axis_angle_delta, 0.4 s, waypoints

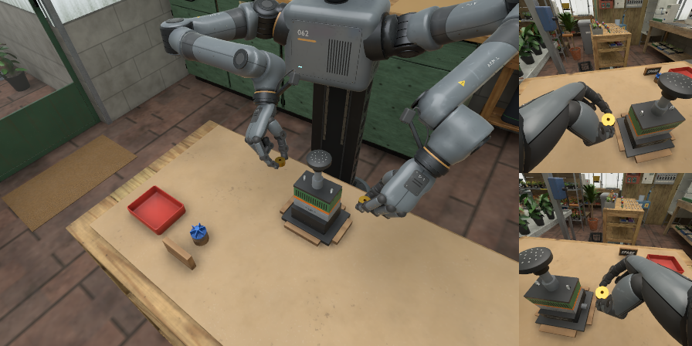R 526 42 1014, 10 54 -83, 94 -33 -10, 9, tips 17 29 123, 25 65 124, 6 45 63, -14 43 57. L 565 273 1013, -10 -53 -84, -99 3 10, 8, tips 16 -30 123, 25 -63 125, 6 -45 64, -13 -42 57. Base. Camera 1035 326 1575, -58 -39 -72, -48 87 -8

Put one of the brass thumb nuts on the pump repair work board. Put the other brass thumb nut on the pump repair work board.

right position: -0.6 -2.5 -8.0; rotation: -0.10 0.36 0.93 0.6; gripper: 0.0; thumb: 0.1 0.6 -0.1; index: 0.0 -0.6 -0.2; middle: 0.0 0.0 0.0; ring: 0.0 0.0 0.0
left position: 0.2 2.7 -8.1; rotation: 0.17 0.12 0.98 0.4; gripper: 0.0; thumb: 0.6 -1.7 -0.5; index: -0.2 1.9 -0.7; middle: 0.0 0.0 0.0; ring: 0.0 -0.1 0.0
base: 0.0 0.0 0.0
